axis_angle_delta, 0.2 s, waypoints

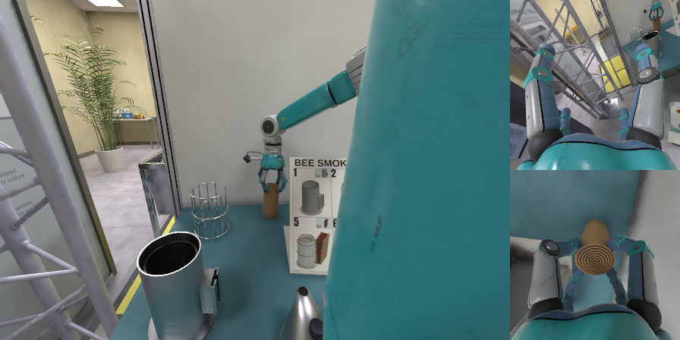R 372 -634 124, 0 1 -100, -19 -98 -1, 51, tips 0 -32 123, 32 0 123, 0 32 123, -32 0 123. L 339 427 422, 56 -82 -14, -78 -57 26, 126, tips 0 73 123, 73 0 123, 0 -73 123, -73 0 123. Base. Head -60 20. Camera 122 -81 408, 47 -81 -34, -87 -50 0

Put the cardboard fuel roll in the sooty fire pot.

right position: 0.0 0.1 0.7; rotation: -0.86 -0.10 -0.49 0.8; gripper: 3.6; thumb: 0.0 1.2 -0.3; index: -1.7 0.0 -0.6; middle: 0.0 -1.7 -0.5; ring: 1.7 0.0 -0.6
left position: 0.0 0.0 0.0
base: 0.0 0.0 0.0
